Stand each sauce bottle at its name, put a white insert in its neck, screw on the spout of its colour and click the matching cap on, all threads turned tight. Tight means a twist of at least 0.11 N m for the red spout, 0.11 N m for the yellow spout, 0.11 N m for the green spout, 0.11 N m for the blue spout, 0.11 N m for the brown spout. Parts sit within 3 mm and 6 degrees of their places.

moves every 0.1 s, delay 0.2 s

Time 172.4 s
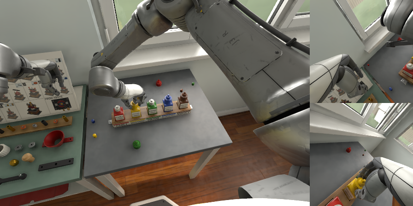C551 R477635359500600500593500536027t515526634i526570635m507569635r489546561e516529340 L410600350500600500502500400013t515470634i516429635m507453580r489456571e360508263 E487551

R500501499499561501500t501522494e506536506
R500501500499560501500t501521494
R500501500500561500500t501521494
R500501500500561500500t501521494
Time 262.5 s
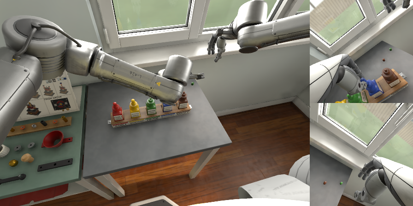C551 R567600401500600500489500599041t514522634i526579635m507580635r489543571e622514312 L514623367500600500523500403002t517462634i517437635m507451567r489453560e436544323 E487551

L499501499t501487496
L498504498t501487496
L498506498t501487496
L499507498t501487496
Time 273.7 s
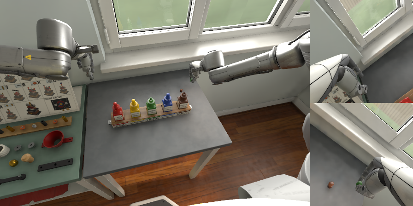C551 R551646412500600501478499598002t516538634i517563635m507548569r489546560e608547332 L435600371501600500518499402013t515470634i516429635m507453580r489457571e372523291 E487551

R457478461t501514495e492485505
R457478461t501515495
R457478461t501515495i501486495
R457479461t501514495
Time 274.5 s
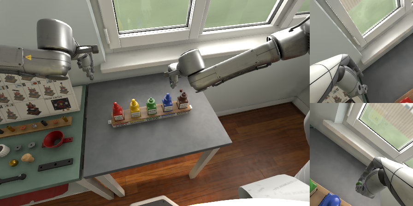C551 R517628382500600501478499598002t516538634i517562636m507549567r488547560e601538336 L435599371501600500518499402013t515470634i516429635m507453580r489457571e372523291 E487551

R458478462t501515495
R461484463t501515495
R470496473t501515495
R482511483t501514495
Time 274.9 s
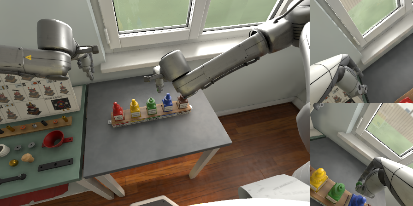C551 R500620367500600501478499598002t516538634i517562636m507549567r488547560e589535342 L435600371501600500518499402013t515470634i516429635m507453580r489457571e372523291 E487551

R493513492t501514495
Rt501514496
Rt501514496
Rt501514496
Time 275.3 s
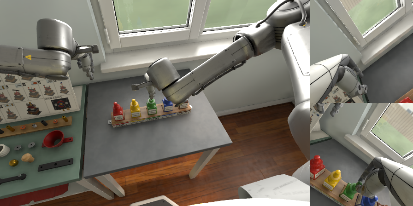C551 R495623362500600500478500598002t516538634i517562636m507549567r488547560e583539344 L435600371501600500518499402013t515470634i516429635m507453580r489457571e372523291 E487551

Rt501515495 L500499499
Rt501515495
Rt501515495
R501499500t501514495
Rt501514495
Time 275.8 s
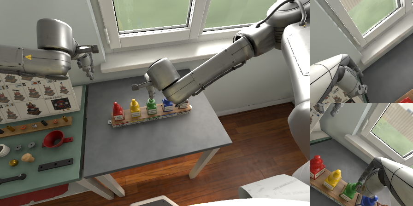C551 R495623363500600500478500597002t516538634i517562636m507549567r488547560e584539344 L435600371501600500518499402013t515470634i516429635m507453580r489457571e372523291 E487551

Rt501514496
Rt501514496
Rt501514496
R500501499t501515495
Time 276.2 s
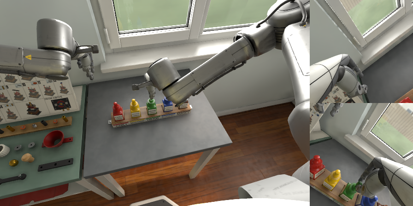C551 R495623363500600500478500597002t516537634i517562636m507549567r488547560e584539344 L435600371501600500518500402013t515470634i516429635m507453580r489457571e372523291 E487551

R500504499t501515495e497502501
R501506499t501514495e497502501
R501506499t501514495
R500506499t501514495
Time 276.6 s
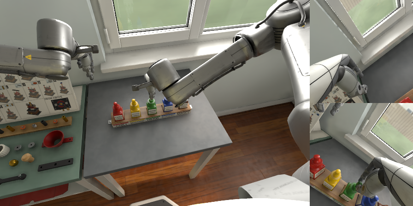C551 R495625363500600500478500597002t516538634i517562636m507549567r488547560e583539344 L435600371501600500518499402013t515470634i516429635m507453580r489457571e372523291 E487551

R500507499t500514496
R500505500t500514496
Rt500514496
R500500499t500515496
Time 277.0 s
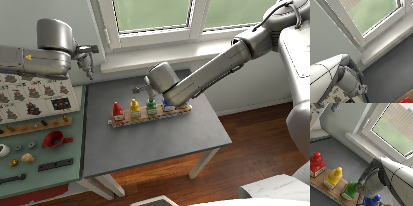C551 R495628363500600500478500597002t516537634i517562636m507549567r488547560e583541344 L435600371501600500518500402013t515470634i516429635m507453580r489457571e372523291 E487551

Rt500515495
Rt500515495
Rt500514495i502488495
R501501499t500506498i501494498
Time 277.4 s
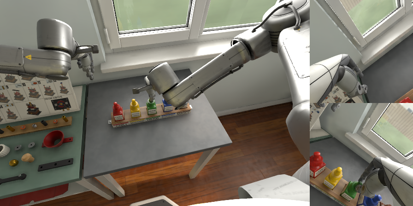C551 R495628363500600500478500597002t516537634i517562636m507549567r488547560e583541345 L435600371501600500518500402013t515470634i516429635m507453580r489457571e372523291 E487551

Rt500500501i500501500
Rt500499500
R500501499i500501500
Rt500499499i500501500
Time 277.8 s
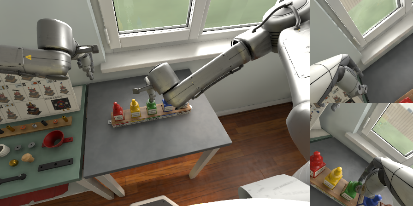C551 R495628363500600500478500597005t516535635i517563636m507549567r488547560e583541345 L435600371501600500518500402013t515470634i516429635m507453580r489457571e372523291 E487551

Rt500498500i500502500
Rt499495500i499506500m500500502r500499502
R500498499t499497500i499505500r500498505
R500494499t500499500m500498507r500499506
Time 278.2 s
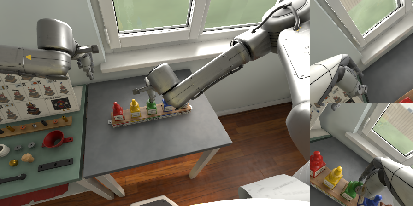C551 R495628363500600500478500597008t516533634i517566636m507549568r488547560e583542344 L435600371501600500518499402013t515470634i516429635m507453580r489457571e372523291 E487551

R500489499m500497507r501499506
R500486499m499499507r501499505
R500486499t500503500i500498500m499501507r501498505
R500490499t501506500i501494500
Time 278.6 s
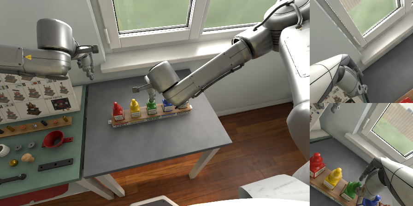C551 R495625363500600500478500597010t515532634i516570636m507546575r489545568e583539344 L435600371501600500518500402013t515470634i516429635m507453580r489457571e372523291 E487551

hold
Rt501505500i501494500
Rt501505500i500494500
R501501499i500494500
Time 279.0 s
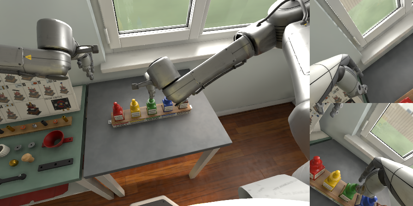C551 R495623363500600500478500597002t516538634i517564636m506547580r490543571e584538344 L435600371501600500518500402013t515470634i516429635m507453580r489457571e372523291 E487551

Rt501505500i501494500
R500501499t501505500i501495500
R500501499t500503500
R500502499t501510497i502488496m500500499r500500499
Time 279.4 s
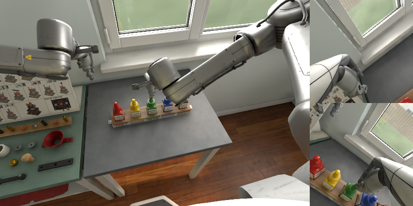C551 R495623363500600500478500597000t517543635i518557636m506547580r490543571e584538344 L435600371501600500518500402013t515470634i516429635m507453580r489457571e372523291 E487551

Rt502517494i503481493m500500496r500500497
R500503499t501515494i502484494
R500506499t503526488i505473487m500500497r500500497
R501509499t500503499i500499500m500500497r500500497e496505501
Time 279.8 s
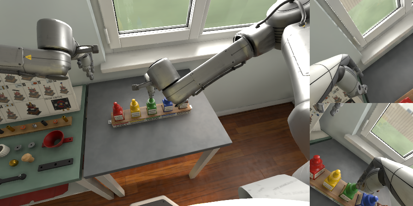C551 R495624363500600500478500597000t517544635i518554635m506548577r490543569e584539344 L435600371501600500518500402013t515470634i516429635m507453580r489457571e372523291 E487551

R501512499t501509498i501495498m500500499r499501499
R501515499t503524491i504479491m500500499
R501516500t502517494i503486494m500500499r500501499
R501518500t500502500i500501500m500500501r500500501
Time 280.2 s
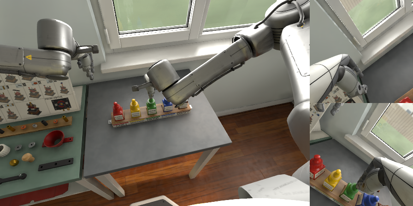C551 R495625364500600501478499597000t517544635i518554635m506548575r489544567e583539345 L435600371501600500518500402013t515470634i516429635m507453580r489457571e372523292 E487551

R501519500t501513496i501489496m500499502r500499502
R501520500t506542476i507459474m500500499r500500499
Rt506542476m500500497r500500497
Rt506542476i510458473
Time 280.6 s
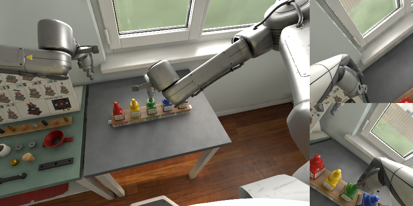C551 R494625365499600501477499597000t518545635i518555635m506547576r489544568e583540346 L435600372501600500518500402013t515470634i516429635m507453580r489457571e372524293 E487551

Rt506541477m500500497r500501497
R502519500t505541477m500500497r500501497
R502513500t506541477m501500497r500501497
R502506500t506541477m501500497r500501498
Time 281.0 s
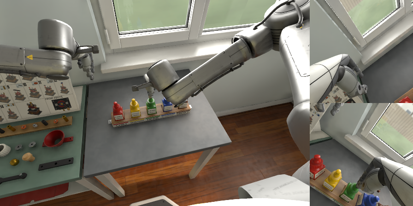C551 R494625365499600501477499597000t518545634i518555635m506547571r489545563e583540346 L435600372501600500518500402013t515470634i516429635m507453580r489457571e372524293 E487551

R501499500t506541477m500501498r500501498
R502492500t506541477m500501498r500501499
R508489505t506541477e507489497
R516490512t504529486i506471485e515489494
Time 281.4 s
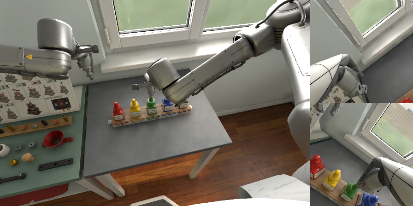C551 R495623363500600500478500597000t518546634i518555636m507548568r489546560e584538344 L435600371501600499518499402013t515470634i516429635m507453580r489457571e373523291 E487551

R528499523t502520491i504479490m500500502r500499502e523493491
R537509532t499502497i500499497m500498507r500498506
R541514538t498487500i499514500m500500509r500498509
R542516538t497485500i498515500m500500507r500500507
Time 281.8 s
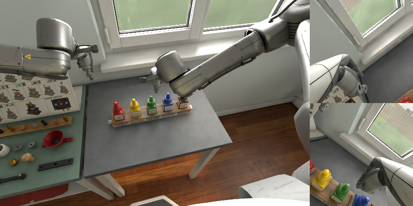C551 R505623372500600500478500597000t518545634i518556635m507548570r489545563e593536341 L435600371501600500518500402013t515470634i516429635m507453580r489457571e372523291 E487551

R542515537m500500503r500499505
R542515537m499500502e519503490
R541516537m499500502
R540518537
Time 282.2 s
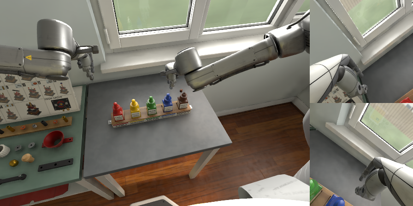C551 R522630388500600500478500597012t515531634i516570635m507547578r489543571e603538335 L435600371501600500518500402013t515470634i516429635m507453580r489457571e372523291 E487551

R534528531m500500502
R527537524
R516540513
R507535505e493527504
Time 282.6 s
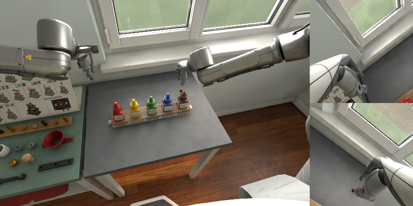C551 R536641401500600500477500597013t515530634i516571635m507547580r489543571e606544334 L435600371501600500518500402013t515470634i516429635m507453580r489457571e372523291 E487551

R500521500
hold
hold
R499499498
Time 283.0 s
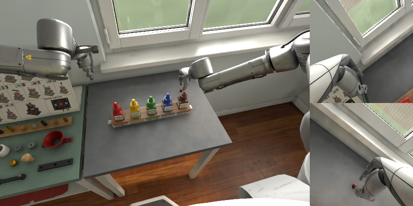C551 R538651403500600500478500597013t515530634i516571635m507547580r489543571e605551334 L435600371501600500518500402013t515470634i516429635m507453580r489457571e372523291 E487551

hold
hold
R499499499
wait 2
R499499499
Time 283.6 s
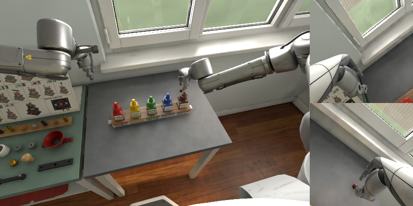C551 R538651403500600500478500597013t515530634i516571635m507547580r489543571e605551334 L435600371501600500518500402013t515470634i516429635m507453580r489457571e372523291 E487551

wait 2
R499507501
R499514503
R499516503
R499513501500500500500t500502500i500498500
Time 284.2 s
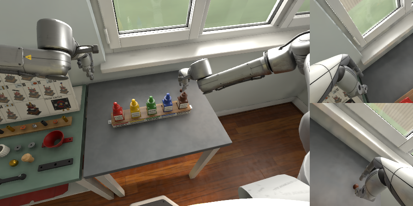C551 R538654404500600500478500597013t515530634i516571635m507547580r489543571e604554335 L435600371501600500518500402013t515470634i516429635m507453580r489457571e372523291 E487551

R500509499
R500505499t500507499i501493499m500500499r500500499
Rt500502500i500498500m500499500r500500501
Rt500503499i500496499r500501500
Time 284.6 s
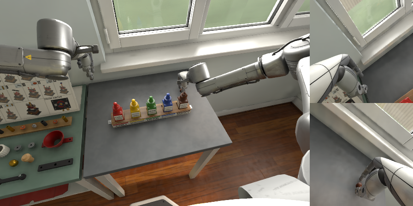C551 R538658404500600500478500597009t516533634i517569635m507547580r489543571e603557335 L435600371501600500518500402013t515470634i516429635m507453580r489457571e372523291 E487551

Rt500498500i500502500m500500501r500500501
Rt500501500i500498500
Rt500502501i500498501
hold
Rt500503500i500495500
